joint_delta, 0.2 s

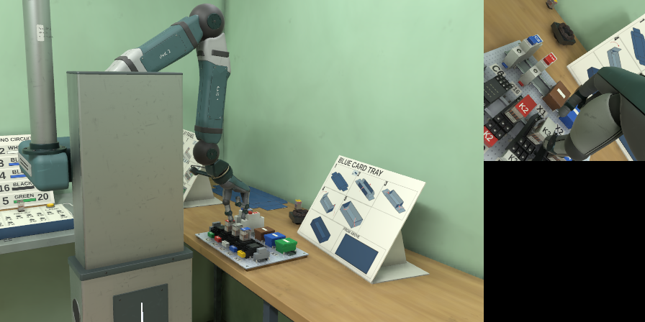R joints 92 48 137 -43 -8, 56 -391 107, -9 0 -100, 8 -100 0, 20, tips 14 22 124, 15 69 125, 6 45 63. Torso joints 792. Base. Camera -1173 374 556, 83 -52 -19, -53 -85 2

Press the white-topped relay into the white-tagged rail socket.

R500480509513500505t501497500i500505500m500498508 B500500500
